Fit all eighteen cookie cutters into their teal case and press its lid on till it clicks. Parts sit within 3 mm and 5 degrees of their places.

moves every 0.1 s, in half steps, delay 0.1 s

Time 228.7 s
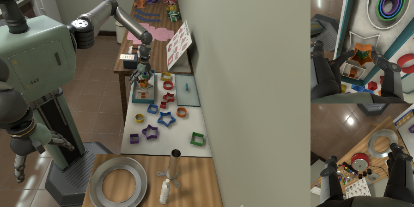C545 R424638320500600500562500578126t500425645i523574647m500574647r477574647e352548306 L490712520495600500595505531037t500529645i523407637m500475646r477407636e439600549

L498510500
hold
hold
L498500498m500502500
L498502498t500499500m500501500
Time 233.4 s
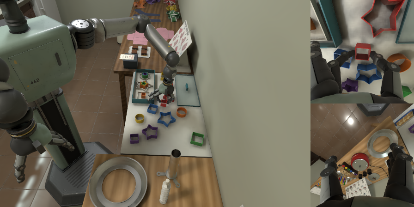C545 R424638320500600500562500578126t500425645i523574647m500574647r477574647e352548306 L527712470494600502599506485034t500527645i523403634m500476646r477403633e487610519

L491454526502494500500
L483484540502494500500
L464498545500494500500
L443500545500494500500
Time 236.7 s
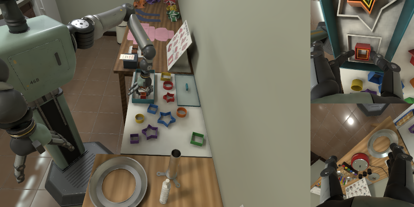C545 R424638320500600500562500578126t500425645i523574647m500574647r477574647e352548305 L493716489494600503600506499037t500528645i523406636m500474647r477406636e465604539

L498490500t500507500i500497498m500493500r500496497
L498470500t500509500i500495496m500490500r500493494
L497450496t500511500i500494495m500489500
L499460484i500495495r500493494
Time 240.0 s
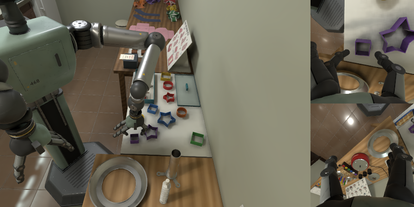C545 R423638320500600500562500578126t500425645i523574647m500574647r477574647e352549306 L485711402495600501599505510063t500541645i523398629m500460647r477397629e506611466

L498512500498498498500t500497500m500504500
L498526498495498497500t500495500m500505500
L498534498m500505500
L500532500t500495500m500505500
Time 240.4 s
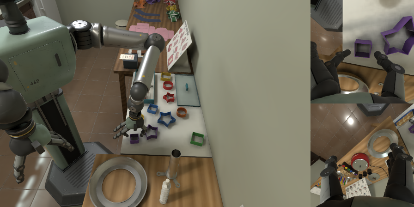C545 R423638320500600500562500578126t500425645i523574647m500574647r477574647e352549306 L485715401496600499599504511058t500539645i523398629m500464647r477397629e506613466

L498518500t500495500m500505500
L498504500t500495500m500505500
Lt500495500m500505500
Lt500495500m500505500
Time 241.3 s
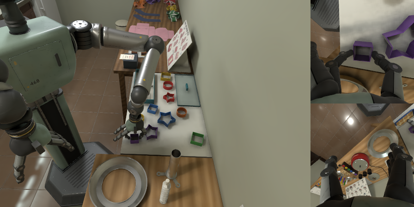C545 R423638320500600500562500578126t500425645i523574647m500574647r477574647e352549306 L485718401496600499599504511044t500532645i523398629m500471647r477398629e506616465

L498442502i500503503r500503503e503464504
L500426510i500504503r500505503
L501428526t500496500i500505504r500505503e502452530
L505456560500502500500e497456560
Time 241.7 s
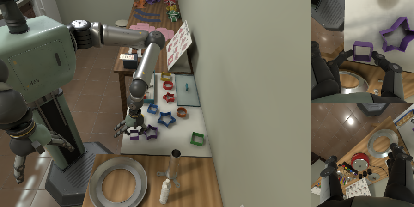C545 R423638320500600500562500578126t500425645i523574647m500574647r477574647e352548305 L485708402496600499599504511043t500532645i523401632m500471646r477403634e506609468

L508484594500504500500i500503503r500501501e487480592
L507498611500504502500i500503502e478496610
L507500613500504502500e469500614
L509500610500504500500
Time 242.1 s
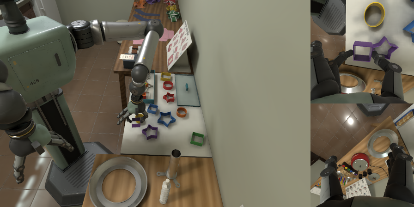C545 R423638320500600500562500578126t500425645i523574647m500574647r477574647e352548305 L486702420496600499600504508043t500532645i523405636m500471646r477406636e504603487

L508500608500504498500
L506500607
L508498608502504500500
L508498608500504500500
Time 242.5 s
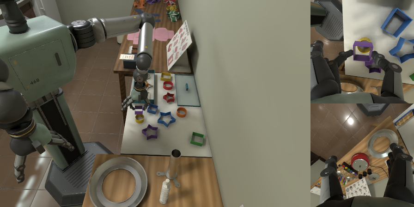C545 R424638320500600500562500578126t500425645i523574647m500574647r477574647e352548305 L489702444496600498600504506043t500532645i523407636m500471646r477407636e492605513

L508498608500504500500
L509500610
L508500606502504498500
L508500594500504498500e422494551
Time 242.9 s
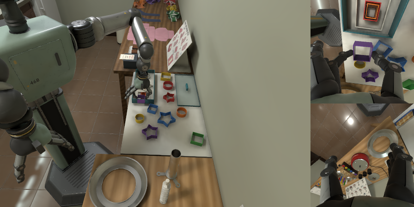C545 R424638320500600500562500578126t500425645i523574647m500574647r477574647e352548305 L491702469495600499600505503043t500532645i523407636m500471646r477407636e472608534

L507500580500504500500e442480535
L505510558502504500500e467478518
L502518534e487488507
L499514516500502498500
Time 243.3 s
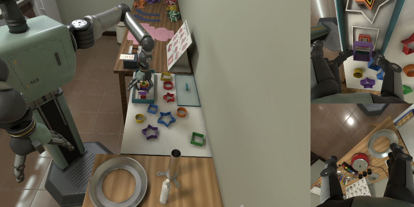C545 R423638320500600500562500578126t500425645i523574647m500574647r477574647e352548305 L492703487495600499600505500043t500532645i523407636m500471646r477407636e458605543

hold
hold
L498498498502500500500
hold
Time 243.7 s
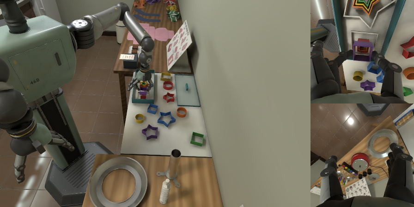C545 R424638320500600500562500578126t500425645i523574647m500574647r477574647e352548305 L492706489496600499600504499043t500532645i523407636m500471646r477407636e456604544

hold
hold
hold
L496496499
hold
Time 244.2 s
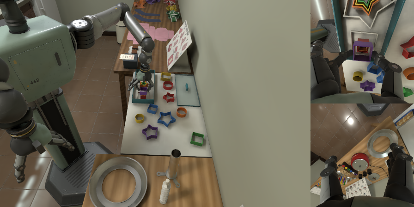C545 R424638320500600500562500578126t500425645i523574647m500574647r477574647e352548305 L492706489496600500600504499043t500532645i523407636m500471646r477407636e457605543

L498498498
hold
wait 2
L498500498502500500500
L498504498504500501500
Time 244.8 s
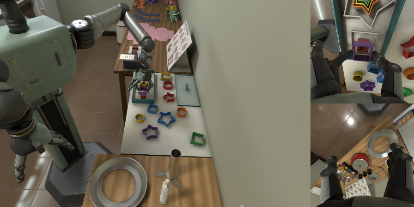C545 R424638320500600500562500578126t500425645i523574647m500574647r477574647e352548305 L492706489496600500600504499043t500532645i523407636m500471646r477407636e457605543

L498512500
L498520500
L496528499
L496530499
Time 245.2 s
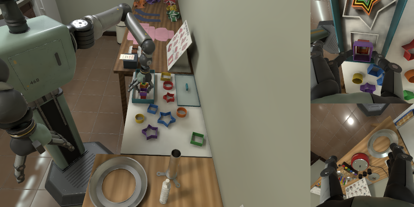C545 R424638320500600500562500578126t500425645i523574647m500574647r477574647e352548305 L493708489495600502600505499043t500532645i523407636m500471646r477407636e460605542

L498526500
L498520500
L498510500
hold
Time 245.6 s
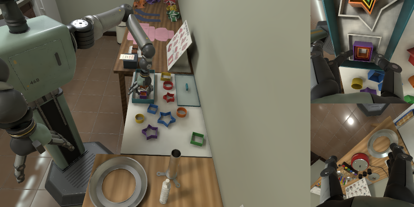C545 R424638320500600500562500578126t500425645i523574647m500574647r477574647e352548305 L492715489495600502600505499043t500532645i523407636m500471646r477407636e462605540

hold
L498500498t500497500m500504500
Lt500499500m500501500
Lt500501500m500499500
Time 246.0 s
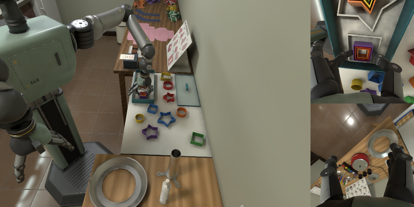C545 R424638320500600500562500578126t500425645i523574647m500574647r477574647e352548305 L492715489495600502600505499043t500532645i523407636m500471647r477407636e463605540

hold
Lt500501500m500499500
Lt500502500
Lt500504500m500497500
L498492500t500507500i500497498m500494500r500497498
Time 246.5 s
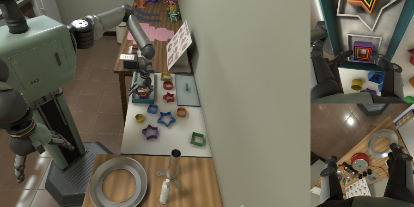C545 R424638320500600500562500578126t500425645i523574647m500574647r477574647e352548305 L492715489495600502600505499046t500533645i523407636m500469647r477407636e463605540

L498470500t500509500i500494496m500490500r500494496
L499450496t500511500i500493495m500488500r500493495
L503458481i500494495r500494495
L507478462i500496496
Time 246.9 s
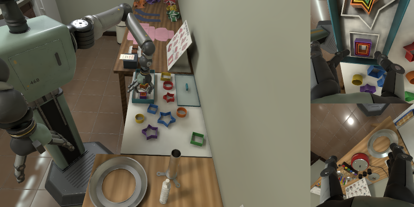C545 R424638320500600500562500578126t500425645i523574647m500574647r477574647e352548305 L493709488495600502600505499066t500542645i523401632m500459647r477400632e461604541

L514492432r500498498
L513496408r500498498
L507498399i500499499
L499498396i500499500r500497497
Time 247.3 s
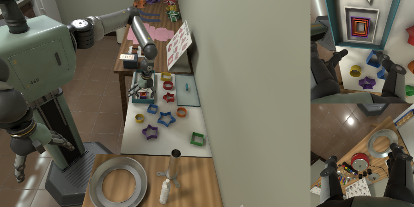C545 R424638320500600500562500578126t500425645i523574647m500574647r477574647e352548305 L496707472495600502600505499073t500546645i523398629m500456647r477400631e472606534

L487498399
L480496402e570508420
L473496411
L474500426500500500500
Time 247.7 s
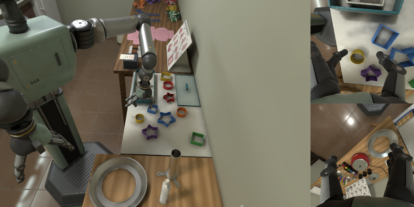C545 R424638320500600500562500578126t500425645i523574647m500574647r477574647e352548305 L494707449496600501600504499073t500546645i523397629m500456647r477400631e488609518

L478512449
L485522466
L491516485
hold
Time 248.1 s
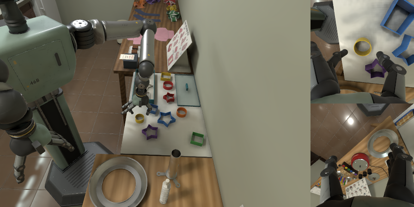C545 R424638320500600500562500578126t500425645i523574647m500574647r477574647e352548305 L490710439495600502600505499073t500546645i523397629m500456647r477400631e496611505

hold
hold
L498514498t500499500m500502500r500498498
L500528498498500498500t500496500m500505500
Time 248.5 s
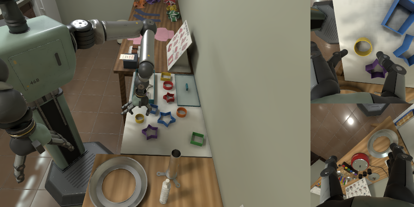C545 R423638320500600500562500578126t500425645i523574647m500574647r477574647e352548305 L490711439495600501600505499073t500546645i523397629m500456647r477400631e496611505

L498534500
L498530500t500496500m500505500r500497497
L498518500t500496500m500505500
Lt500496500m500505500
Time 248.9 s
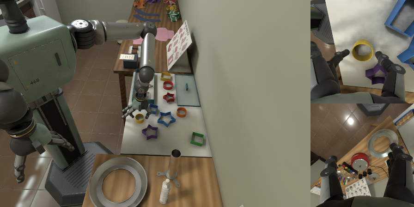C545 R424638320500600500562500578126t500425645i523574647m500574647r477574647e352548305 L490718439496600501600504499064t500543645i523397629m500461647r477401632e497614504

Lt500496500m500505500
Lt500495500m500505500
Lt500495500m500505500
Lt500495500m500505500
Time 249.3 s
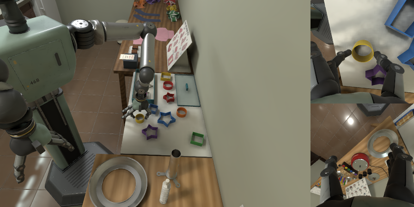C545 R424638320500600500562500578126t500425645i523574647m500574647r477574647e352548305 L490718439496600500600504499055t500538645i523397629m500466647r477401632e497615504

Lt500499500m500502500
L498494500t500497499i500502501m500505499r500498498
L498470500i500503503r500500499
L498442502i500503503m500506499r500501500
L500428508i500506505m500505499
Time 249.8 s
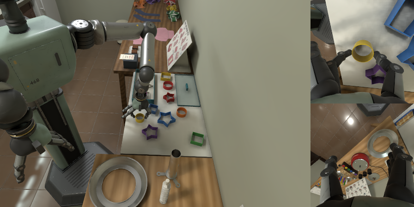C545 R424638320500600500562500578126t500425645i523574647m500574647r477574647e352548305 L490716439496600500600504499052t500537645i523399631m500467647r477402633e496614504

L500428522i500503503r500499499
L506456556
L512484587
L513498601
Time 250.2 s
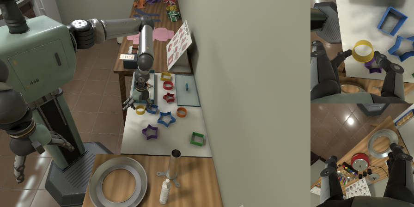C545 R423638320500600500562500578126t500425645i523574647m500574647r477574647e352548305 L491702444496600500600504499052t500537645i523405636m500468647r477406637e492609513

L513500599
L510500598
L508500598
Re502500500 L508498596500500498500e421496558
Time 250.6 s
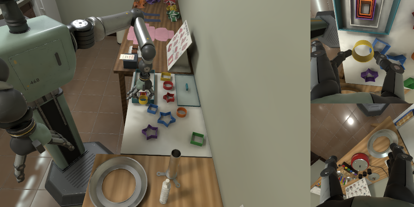C545 R424638321500600500562500578126t500425645i523574647m500574647r477574647e352548305 L494702467496600500600504499052t500537645i523404635m500468647r477406637e476606531

L506498595e424496551
Re502500500 L502500595e430476540
L502500595e442464527
L502498595
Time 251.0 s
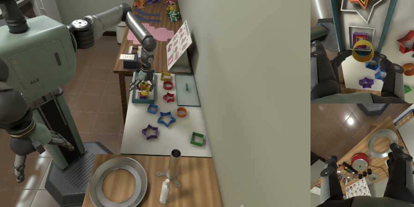C545 R424638320500600500562500578126t500425645i523574647m500574647r477574647e352548305 L495703488496600500600504499052t500537645i523404635m500468647r477406637e459603542

L500498596502500498500
L497500592
L495498593
L493498593e455492510
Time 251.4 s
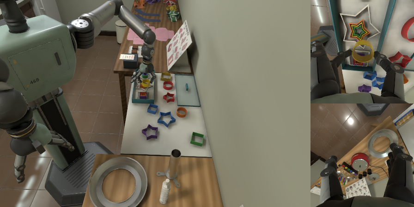C545 R424638320500600500562500578126t500425645i523574647m500574647r477574647e352548305 L495703510496600501600504499052t500537645i523404635m500468647r477406637e446598547

L493500591
L493500591
L490498589
L489498579
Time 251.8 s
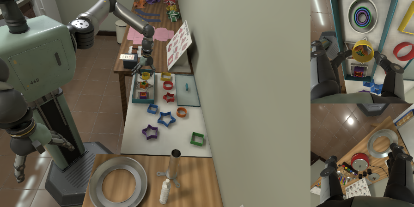C545 R424638320500600500562500578126t500425645i523574647m500574647r477574647e352548305 L494703530496600501600504499052t500537645i523404635m500468647r477406637e436595550

L488500567e478498504
L490508547
L493514530
L497510515
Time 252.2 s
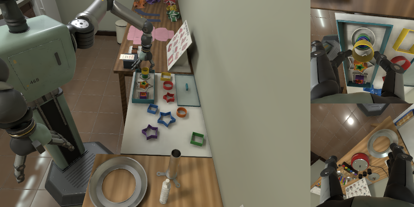C545 R424638320500600500562500578126t500425645i523574647m500574647r477574647e352548305 L492703545496600501600504499052t500537645i523404635m500468647r477406637e432594550

L498502502
hold
L496498499500500498500
hold
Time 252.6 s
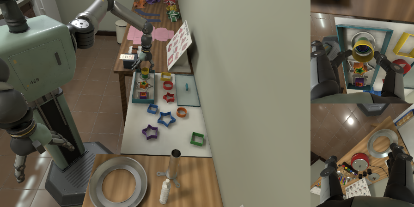C545 R424638320500600500562500578126t500425645i523574647m500574647r477574647e352548305 L492705547496600501600504499052t500537645i523404635m500468647r477406637e433594550

hold
L498500500500500502500
L498504500503500506500
L498512500
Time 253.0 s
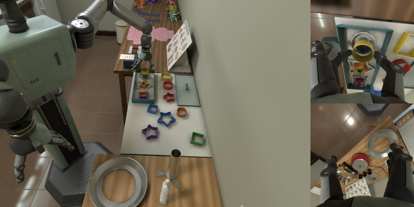C545 R423638320500600500562500578126t500425645i523574647m500574647r477574647e352548305 L492705547496600501600504499052t500537645i523404635m500468647r477406637e433594550

L498520498
L498526498
L498530500
L498526500
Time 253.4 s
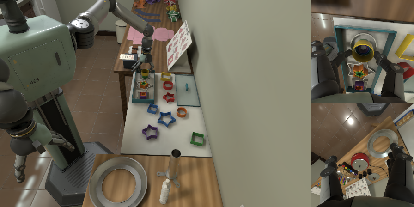C545 R424638320500600500562500578126t500425645i523574647m500574647r477574647e352548305 L492710547494600502600506499052t500537645i523404635m500468647r477406637e436595550

L498518498
L498510498
hold
hold
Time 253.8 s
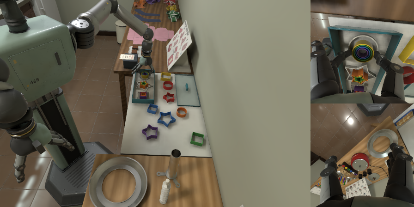C545 R424638320500600500562500578126t500425645i523574647m500574647r477574647e352548305 L492715547494600502600506499052t500537645i523404635m500468647r477406637e438597549

hold
Lt500498500i500499499m500502500r500498499
L498500500t500501500i500499500m500501500r500499500
Lm500499500
Lt500501500i500499499
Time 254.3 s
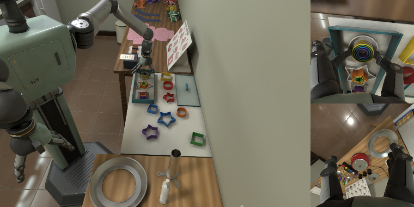C545 R424638320500600500562500578126t500425645i523574647m500574647r477574647e352548305 L492715547494600502600506499053t500537645i523405636m500467647r477406636e438597549

Lt500501500i500499500m500499500
Lt500502500i500502502m500498500
Lt500505500i500500501m500495500
L498492498t500506500i500497497m500493500r500495496
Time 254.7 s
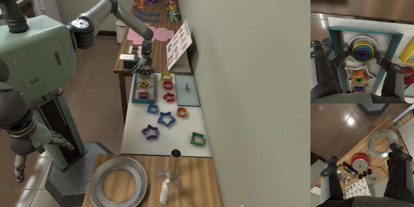C545 R424638320500600500562500578126t500425645i523574647m500574647r477574647e352548305 L492715547494600502600506499055t500539645i523404635m500466647r477407637e438597549

L498468500t500504500i500495495e484496503
L500450498500498500500t500502500i500496497
L506460487500488500500i500496496r500496497
L519482470500476500500r500496497
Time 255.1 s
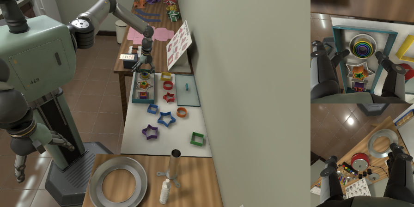C545 R424638320500600500562500578126t500425645i523574647m500574647r477574647e352548305 L492709547494600502600506500066t500543645i523404635m500460647r477404635e436596550

L539494448498470500500i500496497r500496497
L554498429500470502500r500496496
L559498422500470500500r500496496e560528485
L558496420500472500500i500496497e560530483
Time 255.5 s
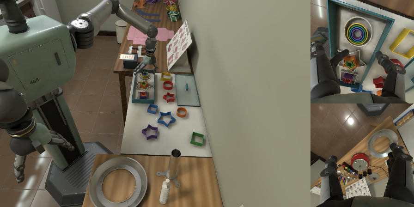C545 R424638320500600500562500578126t500425645i523574647m500574647r477574647e352548305 L500707536494600501598506520066t500543645i523403634m500459647r477401632e443598548

L556496420500470500500i500496496
L558496420500470500500
L558496420500470500500
L557498422500472500500
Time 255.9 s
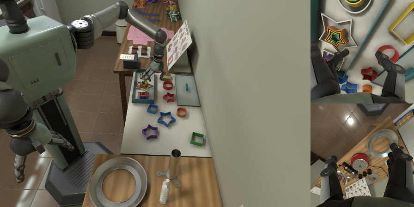C545 R423638320500600500562500578126t500425645i523574647m500574647r477574647e352548305 L514707519494600499591506542066t500543645i523399631m500459647r477398629e457603543

L557498422500472500500
L557496424500470500500
L552496429500470500500
L540500444502472500500
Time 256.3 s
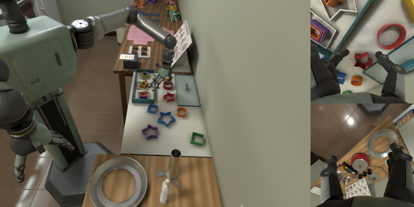C545 R424638320500600500562500578126t500425645i523574647m500574647r477574647e352548306 L527707501494600498579506561066t500543645i523398629m500459647r477398629e472606534

L529512458502470498500
L518520474500472498500
L506514489500484500500
hold
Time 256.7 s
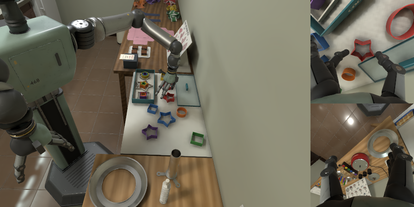C545 R424638320500600500562500578126t500425645i523574647m500574647r477574647e352548305 L535710491495600498564505577066t500543645i523398629m500459647r477398629e480608527

hold
hold
L498512498500500498500t500497500m500503500
L496528499499500496500t500495500m500505500
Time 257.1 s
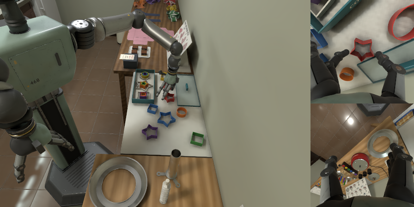C545 R424638320500600500562500578126t500425645i523574647m500574647r477574647e352548306 L535711491496600497562505578066t500543645i523398629m500459647r477398629e481608526

L496534499
L498530500t500495500m500505500
L498518500t500495500m500505500
Lt500495500m500505500
